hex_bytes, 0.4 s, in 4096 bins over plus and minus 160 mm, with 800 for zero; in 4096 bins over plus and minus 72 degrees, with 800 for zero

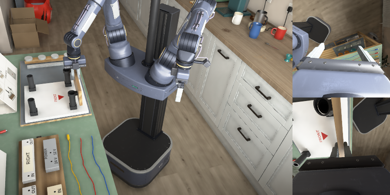R -305 883 1225, 0 100 1, 94 0 34, 16. L 199 683 908, 0 100 0, -13 0 -99, 110. Base. Camera 1879, 6 63 78, 100 -9 0

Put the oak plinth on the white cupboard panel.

8057FA7B77FF7F2801FFF7FE7FF7FF800800800000800800800
